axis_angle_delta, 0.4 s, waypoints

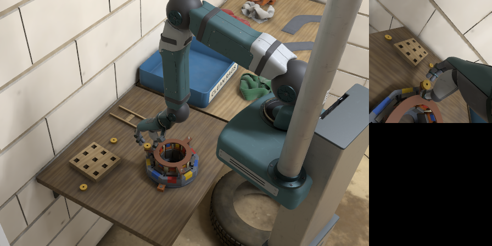R 495 107 108, 0 0 -100, 98 21 0, 36, tips 15 21 124, 24 72 125, 7 73 125. Base. Camera -300 812 1214, 48 -55 -68, -72 -70 5

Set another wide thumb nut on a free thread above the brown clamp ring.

position: 4.9 0.6 4.4; rotation: 0.02 -0.17 -0.98 0.5; gripper: 3.4; thumb: 0.0 0.1 0.0; index: 0.0 -0.1 0.0; middle: 0.0 -0.1 0.1
base: 0.0 0.0 0.0
